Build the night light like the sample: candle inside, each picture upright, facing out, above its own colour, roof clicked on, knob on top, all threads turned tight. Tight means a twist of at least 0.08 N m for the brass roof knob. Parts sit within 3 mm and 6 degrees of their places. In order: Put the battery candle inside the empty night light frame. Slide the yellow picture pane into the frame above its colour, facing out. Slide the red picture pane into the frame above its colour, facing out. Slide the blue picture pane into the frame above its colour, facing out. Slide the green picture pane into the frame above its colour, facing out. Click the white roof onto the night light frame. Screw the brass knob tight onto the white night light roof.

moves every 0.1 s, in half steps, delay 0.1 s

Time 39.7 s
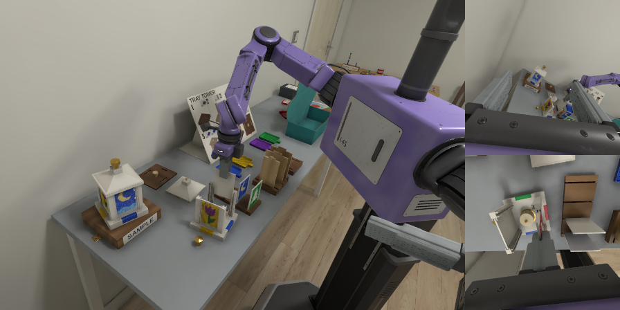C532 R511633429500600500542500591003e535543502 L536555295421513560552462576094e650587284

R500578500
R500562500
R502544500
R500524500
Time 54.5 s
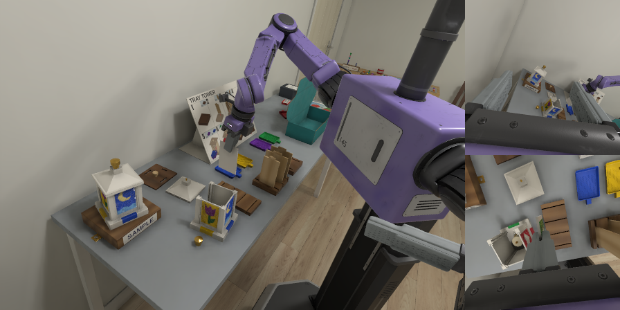C532 R511617447482598512553500584003e549533513 L536555295421513560552462576094e650587284

R468478478500394498500e506538526
R470486466500394498500
R471488458500394498500
R471494450500394498500
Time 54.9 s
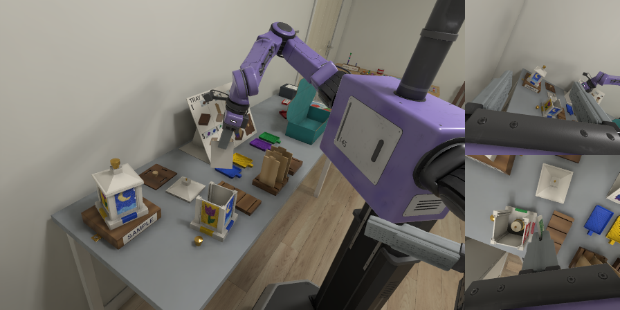C532 R506613443480598499494499600003e550540518 L536555295421513560552462576094e650587284

R471498446500396498500
R471504442500396498500e464520476
R473508442500398498500
R475514440500408498500
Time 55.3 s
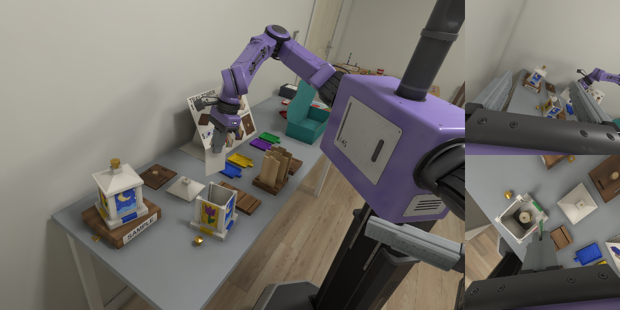C532 R501613434485598489438499578003e545542515 L536555295421513560552462576094e650587284

R477518442500422498500
R481524452500446500500
R484524464500468500500
R490518480
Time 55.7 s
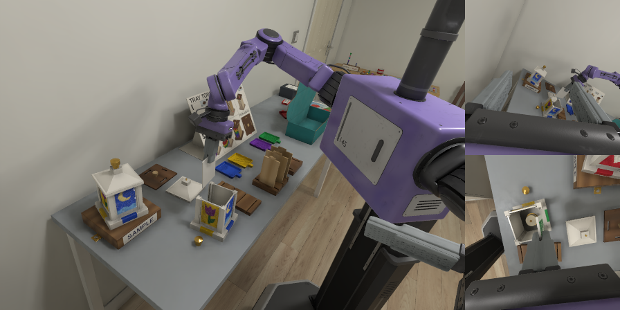C532 R497616424492598484411500545003e538545508 L536555295421513560552462576094e650587284

hold
hold
hold
hold
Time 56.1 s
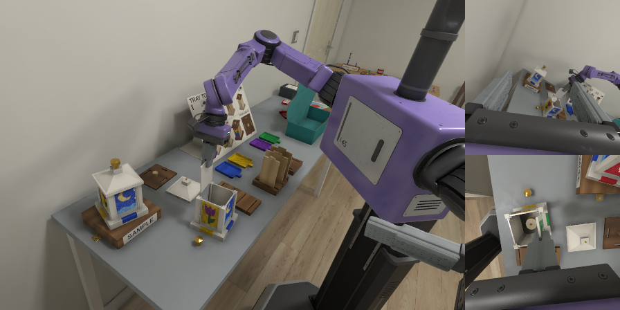C532 R496618423493598484409500542003e536546505 L536555295421513560552462576094e650587284

R498508498
R498514496
R496518496
R496516494
R496516496
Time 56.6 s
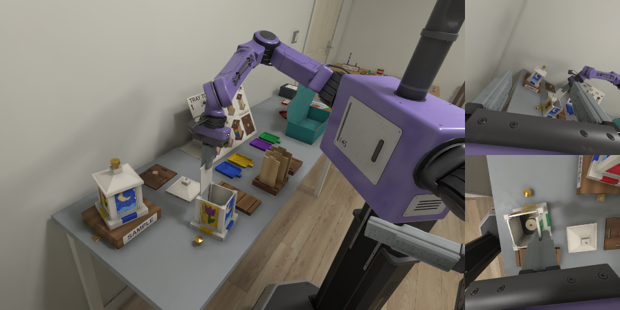C532 R496620422493598484409500542003e535546505 L536555295421513560552462576094e650587284

R500516496498500502500
R502520502494500504500
R504526506490500506500
R504540510488500506500
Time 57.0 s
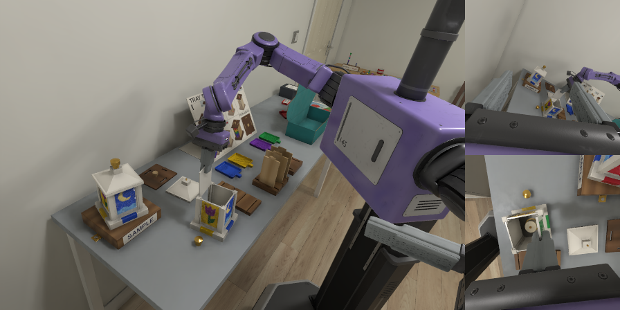C532 R496623422492598483409500542003e535547504 L536555295421513560552462576094e650587284

R504554510488500504500e508538524
R504570506492500502500e500542514
R502582504e492544500
R502584502
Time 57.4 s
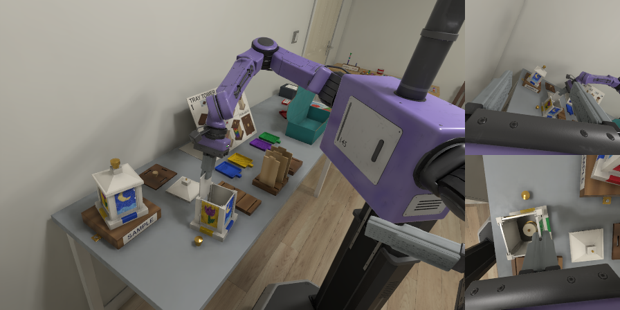C532 R496631423489597477409500542003e536553508 L536555295421513560552462576094e650587284

R500580500
R500562500
R502544500
hold
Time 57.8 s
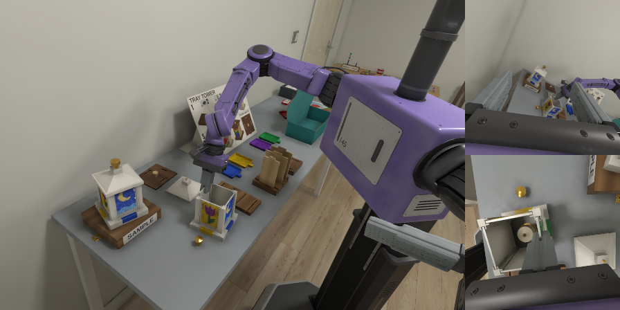C532 R496645423489597476409500542003e534559506 L536555295421513560552462576094e650587284

R502510500
R500504500
hold
hold
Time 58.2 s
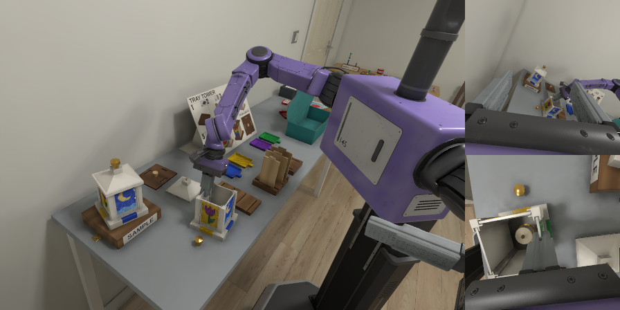C532 R496647423489597476409500542003e533559506 L536555295421513560552462576094e650587284

R500504500500500500513 L486510508500500500460
R500502500 L470522518500500500460
R500486500 L444542535498498498469
R498464500498502500539 L423560551496496498500
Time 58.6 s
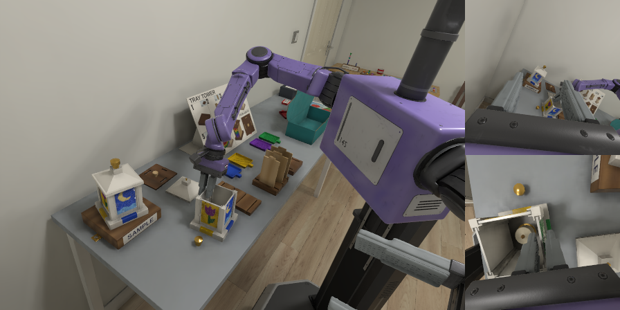C532 R496648423489597477409500542016e533560506 L534557296421513560552462576054e649587284

R496438504496512502500 L411584569490488490500
R494424510492526504500e526478532 L407598579482478482500
R488426524488542508500 L413602577476468474500
R482442536484554512500 L421598573474464470500
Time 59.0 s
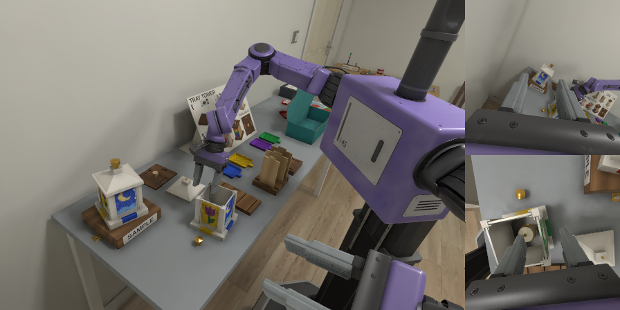C532 R496639424487596475412500547055e536556509 L520569306419520555546463581046e645582280

R473462546484562514500 L431592571476464468500
R467482554484566516500 L439588573478464466500
R461498557486570518500 L445588575480462464500
R457514565486576522500 L453596583483456460500
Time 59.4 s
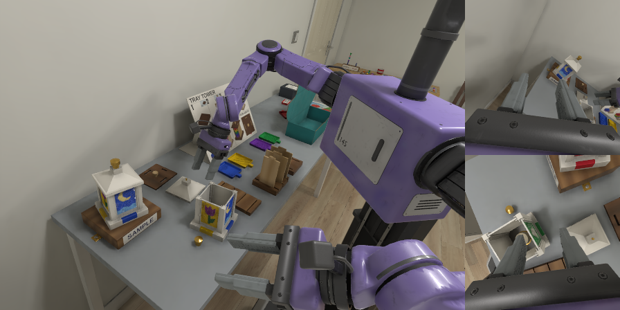C532 R492631431471592474433500574055e543555517 L507586318416542534522469592046e633569275

R455526571488582526500e518528520 L459604593485450456500
R455538575490588530500 L467612604489446450500
R455546575494590532500 L470616610491442448500
R457552571498590534500 L474618612497442444500e277454605
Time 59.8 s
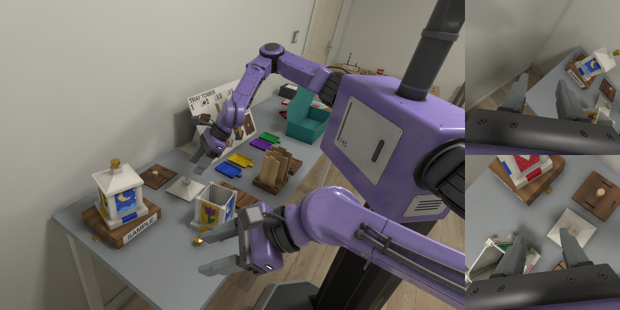C532 R485635442449585486473499596055e546559521 L500603333425565508489476596046e604556275

R461554565502588532500 L480618614503442444500
R465554560504578528500e447536443 L486616620511442444500
R473552550506566524500 L492614624517440446500
R479546540506546516500 L498612630521440448500
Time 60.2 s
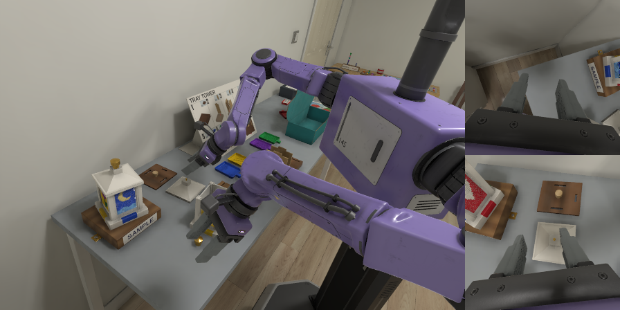C532 R478644454435574516524500597055e539563514 L496624352452586487451485586046e569551294

R488538528506528510500 L502610634527440450500
R492524516 L504608634531442456500
R498512508 L504606630533446462500
L502596616526458472500
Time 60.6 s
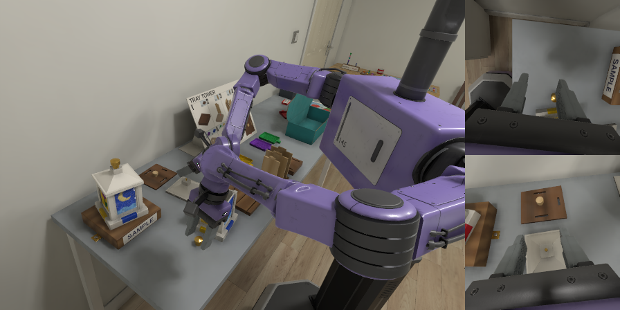C532 R475651460434568533545500590055e534568508 L495643375485598488421495560046e551564317

L499582600520472482500
L495560574512484492500
L493542552
L494522526
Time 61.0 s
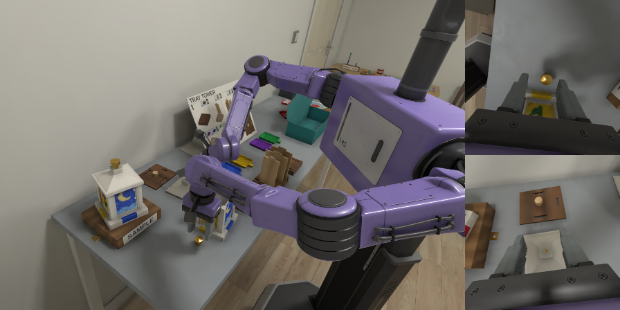C532 R474651460434568533545500589055e534568508 L496658393501600499409501542046e548577333

L496510510
hold
hold
hold
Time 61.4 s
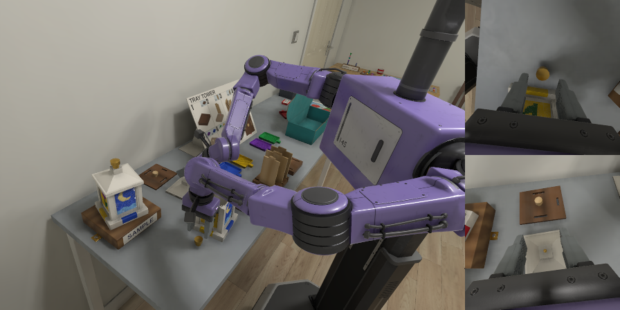C532 R475651460434568533545500589055e534568508 L495661396500600500409500541046e547580336

R500514498498502500500 L498514498
R500528498 L498530498
R500546496 L498544498
R500552498e492530484 L500548498
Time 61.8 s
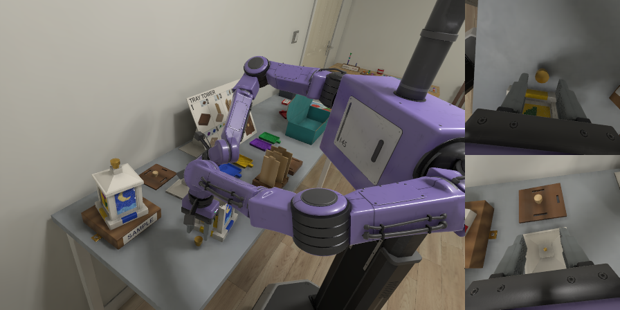C532 R475654460435568533545500589055e534568507 L495664396500600500409500541046e548581337

R500550498 L500544500
R502538500 L502538500
R502522500 L500524500
hold
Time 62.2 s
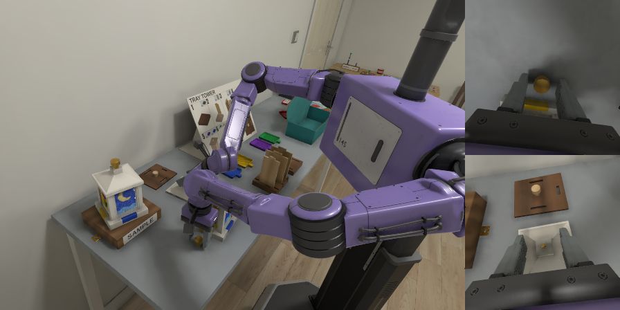C532 R474662460435568533546500589055e532573504 L495671396500600500409500541046e548585339

hold
R500500500500500500460 L500500500500500500460
R500500500500500500460 L500500500500500500460
R500500500500500500460 L500500500500500500468
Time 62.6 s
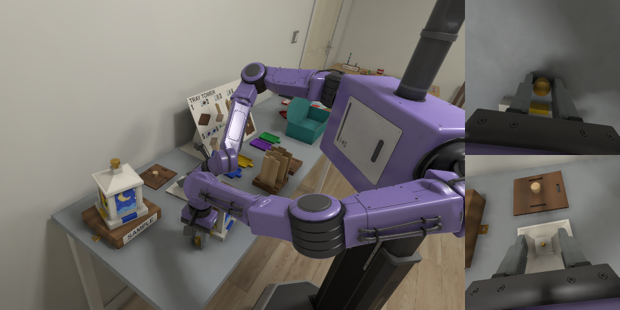C532 R475663459435568533545500589035e532573504 L495672396500600500409500541025e549586339

R500500500500500500475
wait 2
R500484500 L502486500
R500462500 L500468498
R500422500 L498436490500498500500
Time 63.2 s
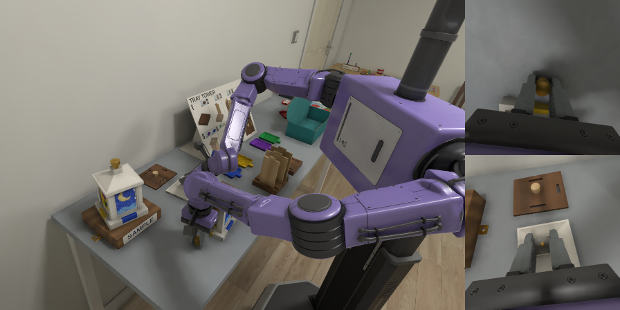C532 R475662460435568533545500589025e532573504 L495671396500600500409500541025e549586339

R502390498e521454538 L494410476500492500500
R504362494 L487386454500470500500
R508348484 L481378436500448500500
R521350460e512444514 L475378424500432498500
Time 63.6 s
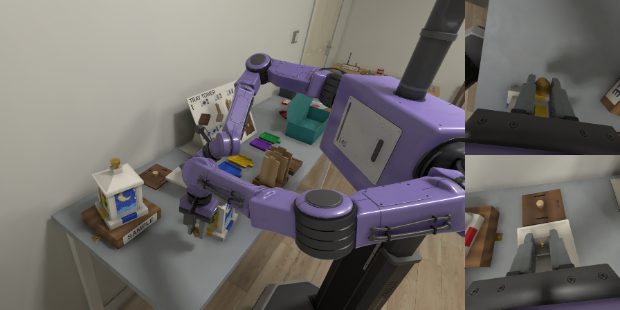C532 R475643459435568533545501589025e535566509 L493656391499600500406499533025e548578333

R539364435 L471384424500428498500
R563394409 L473398430500436498500
R582424391500498500500 L477416442500450500500
R600462381500496500500e451460403 L483442456500470500500
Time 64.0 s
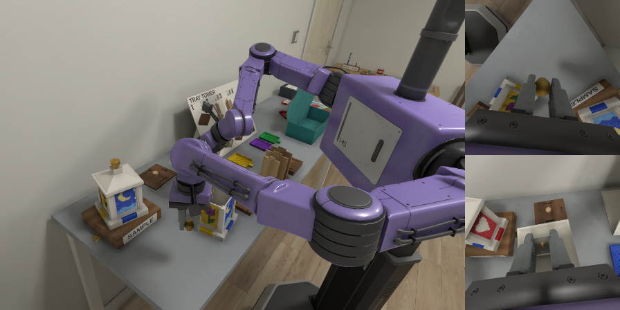C532 R482621448435568533545501589025e536557509 L489637379500600500400500494025e549568323

R610492382502494500500e450468385 L486462468
R614518386502494498500e452478369 L492480482
R611534394502494498500e460482357 L496492492498498500500
R601540409e472488364
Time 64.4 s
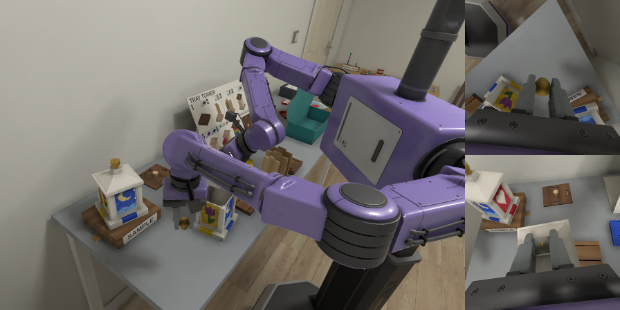C532 R500620428434568531542500591025e527550491 L486630374500600500401500484025e550564320

R587538425e482496382
R563530447498500500500
R543520463
R522510480
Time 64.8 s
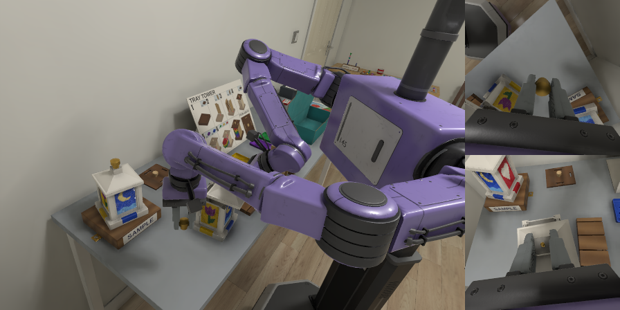C532 R514626416434568530541500591025e524549470 L486630374500600500401500484025e550564320

R510504492
hold
hold
R488500506
R472502514 L500498500
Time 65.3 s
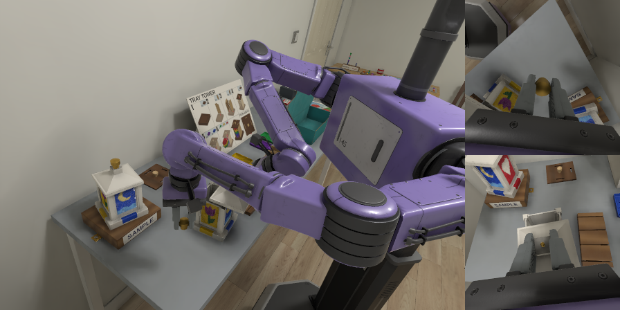C532 R516627414434568530541500591025e524549465 L486630374500600500401500484025e550564320

R452506523
R442508529e499526552
R446510527e499526548
R460512521e500524536
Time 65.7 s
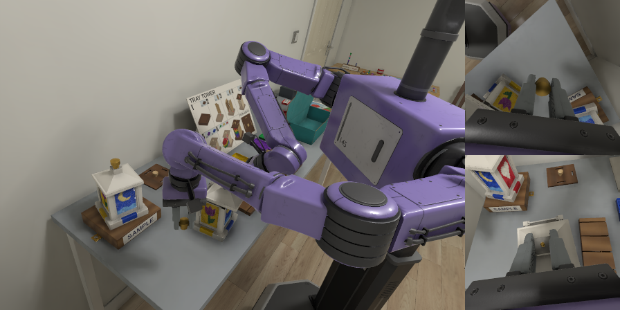C532 R509628417434569530542500591025e523551471 L486630374500600500401500484025e550564320

R478516512e500518514
R490520504e498516506
R496520500e498516496
R500520498e498514492
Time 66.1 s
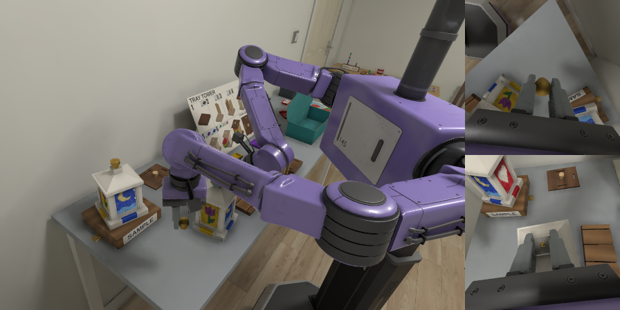C532 R504630420434568530542500591025e523555476 L486630374500600500401500484025e550564320

R500522500e498516494
R502524500e498516492
Re498516500
R502520500500500498500
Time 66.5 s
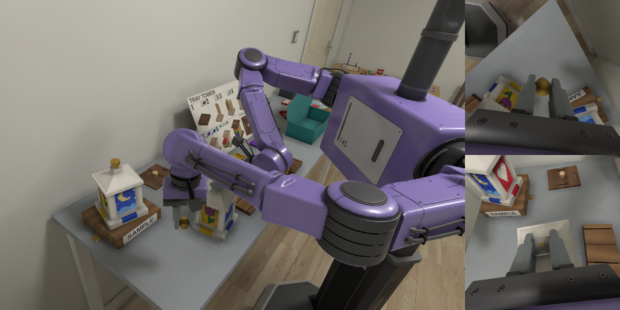C532 R504633420433568530541500591025e523556475 L487630374500600499401500484025e550564320

R500512500
R500504500
R500494500
R502486500
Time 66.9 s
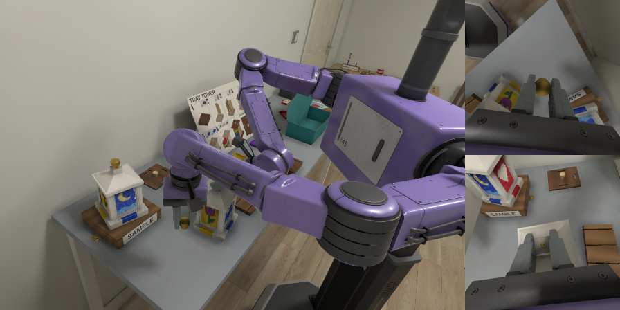C532 R504633420432567530541500591025e523556475 L487630374500600499401500484025e550564320

R502484500
hold
R502492500
hold
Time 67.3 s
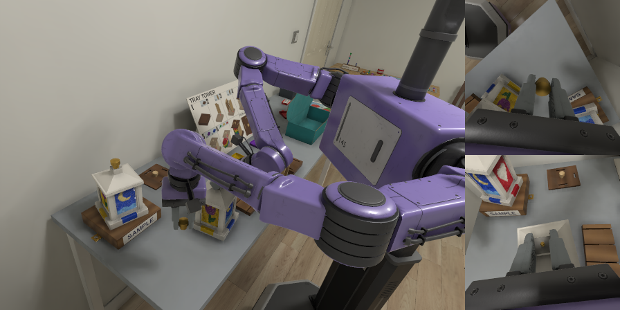C532 R504631420434569530541500591025e523555476 L486630374500600500401500484025e550564320

hold
R500504500
R500510500
hold
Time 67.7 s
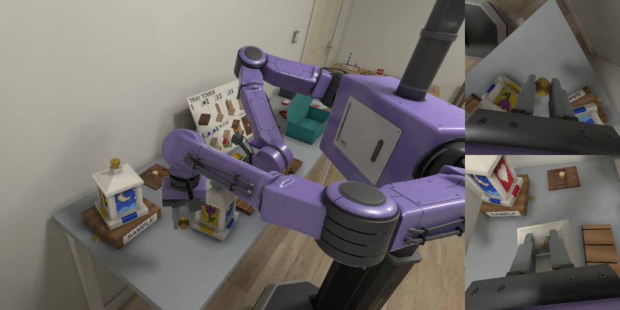C532 R504631420434568530541500591025e523555476 L486630374500600500401500484025e550564320

R502504500500500500530
hold
hold
hold
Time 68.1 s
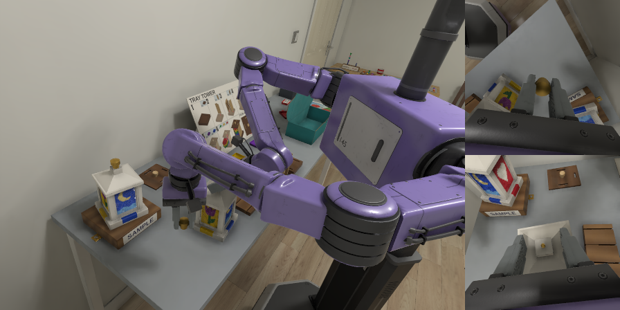C532 R504632420433568530541500591055e523555475 L486630374500600500401500484025e550564320

R502498500
R502482500e502494504
R500462502e504482514
R488434510e510470532
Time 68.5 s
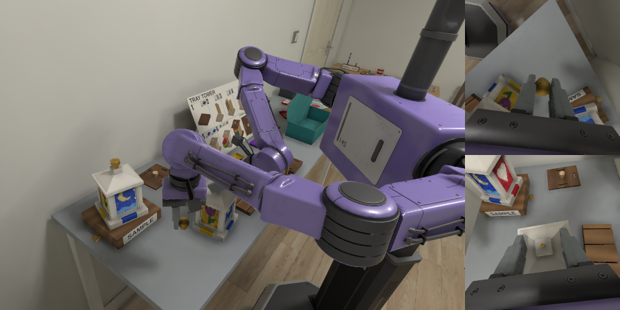C532 R504631420434568530541500591055e523555475 L486630374500600500401500484025e550564320

R474418522e517458548 L502498502
R447424553500496500500e527478588 L506494514
R425444583502492502535e538500627 L514486530
R408468615502482504500e560530663 L525474560
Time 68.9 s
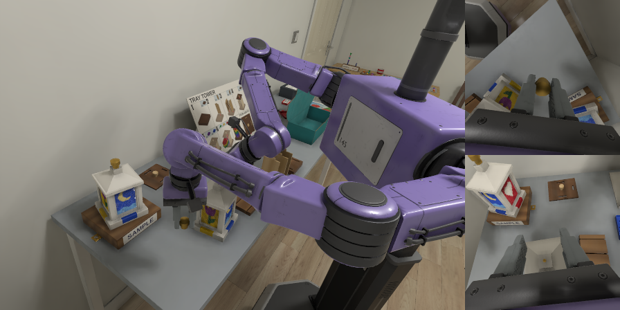C532 R498619425433568529540500592055e525550483 L487630374500600500401500484025e550564320

R408490633502472506500e586546675 L537466589500498500500
R414500645502464506500e614552674 L548456613500488500500
R424506649502462508500e638550662 L556452627500474500500
R434508649502460508500 L562456631500458498500
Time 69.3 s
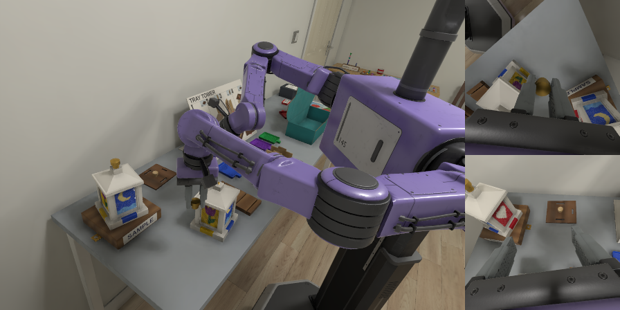C532 R483617447428567519525500597090e538556512 L493624389500600500402499480025e548561325

R444510647502462508500 L560466629502450498500
R454508633502466508500 L552478615502452500500
R462506616502474506500 L543492597502460500500
R475504586502484504500 L531504568502474500500
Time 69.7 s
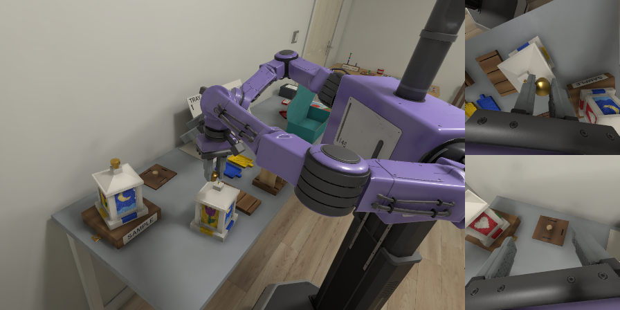C532 R473618472423563503504500600090e564564533 L503618411500600500411500455025e546560338

R481502558500492502500 L519510544
R490502530 L510510520
L504506508
R500500502
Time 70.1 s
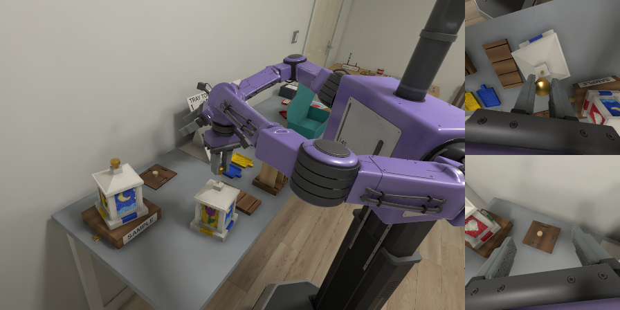C532 R470619481422562499499500600090e574568537 L506620419500600500415500447025e545561344

hold
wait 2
L500516496498500500500
L502532496
L502542496
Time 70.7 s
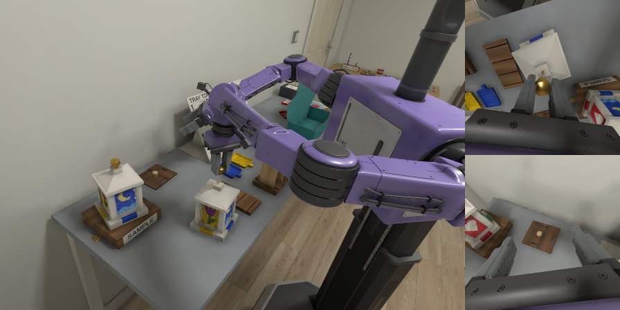C532 R470619482422562499499500600090e575568537 L506620419500600500415500447025e545562344

R500500500 L502538498
L500532498
L500526498500508502500
L500518498500546502500
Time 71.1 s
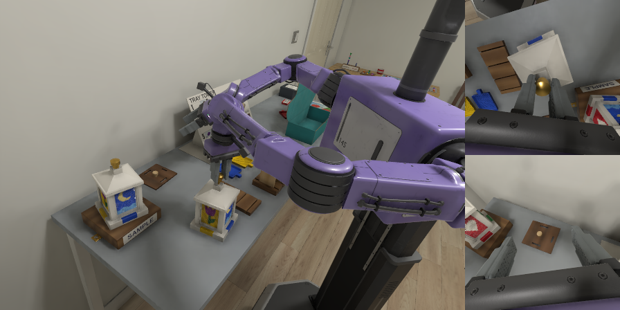C532 R470619482422562499499500600090e575568537 L506627418500600500415500447025e545565344

L500508500500590500500
L500504498500624500500
L500504500500638500500
L500504500500642500500
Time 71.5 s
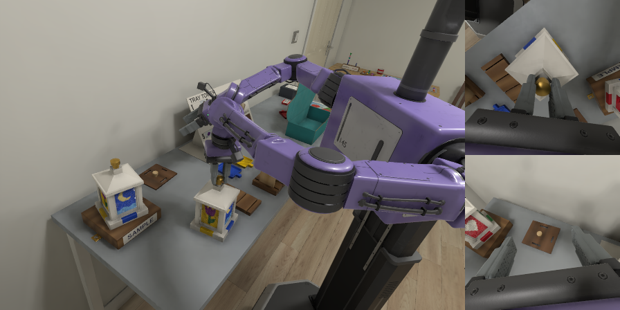C532 R470618482422562499499500600090e575568537 L506629418500600500401499485025e545565344

L500504500500642500500
L500504500500642500500
L500504500500642500500
L500504500500642500500
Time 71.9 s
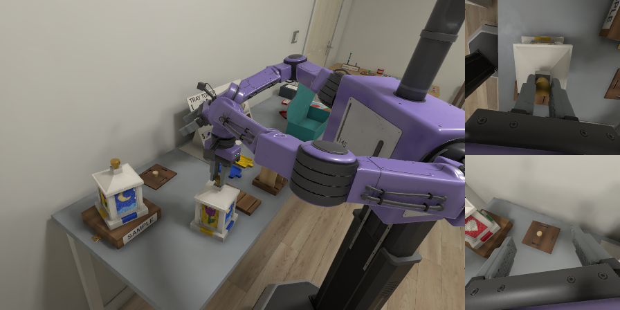C532 R470619482422562499499500600090e575568537 L506629418499600500422499563025e545562345

L500504500500642500500
L500504500500642500500
L502504500500642500500
L502504500500642500500
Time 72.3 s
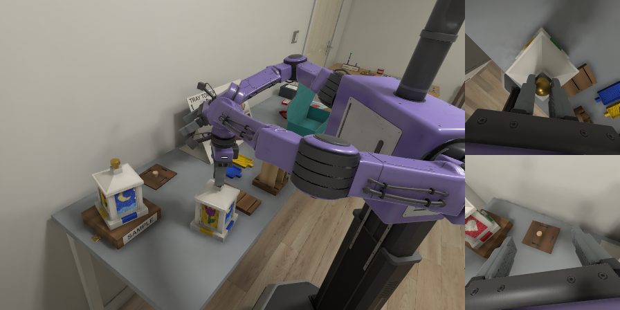C532 R470619482422562499499500600090e575568537 L506629419500600501494499600025e546559346

L502504500500640500500
L502504500500640500500
L502504498500642500500
L502504498500642500500
